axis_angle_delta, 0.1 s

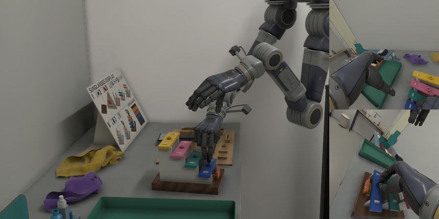R 480 239 901, 19 27 -94, 50 80 33, 5, tips 16 35 125, 24 55 125, 7 54 126, -10 43 56, -22 42 51. L 512 352 1100, 46 -15 -87, -80 -49 -34, 96, tips 15 12 123, 21 -106 124, 4 -106 125, -13 -107 122, -28 -104 102. Base. Camera 751 1622 1438, -9 -96 -26, -99 11 -4

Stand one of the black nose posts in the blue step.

right position: 0.3 0.1 -0.3; gripper: 0.0; thumb: 0.1 1.5 -0.5; index: -0.2 -0.7 -0.2; middle: -0.1 -0.7 -0.3; ring: 0.0 0.0 0.0; little: 0.0 0.0 0.0
left position: 0.0 0.0 0.0
base: 0.0 0.0 0.0
